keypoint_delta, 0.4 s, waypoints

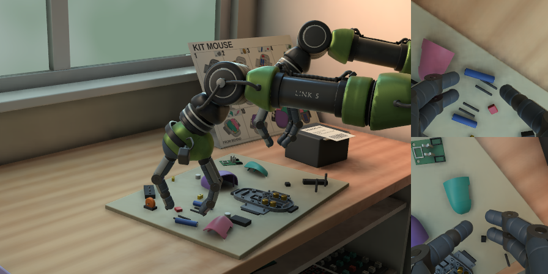R 171 364 1218, 0 100 1, 96 0 27, 15, tips 0 -16 145, 12 15 147, -12 15 146. L -21 407 945, 0 100 0, -99 0 16, 47, tips 0 33 146, 12 -31 147, -12 -32 147. Base. Camera 457, 1 29 96, 100 -3 0

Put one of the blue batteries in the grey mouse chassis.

R500500500t500500500i500500499m500500500 L501522501494499502503500498t500500500i500500500m500500500 B500500500
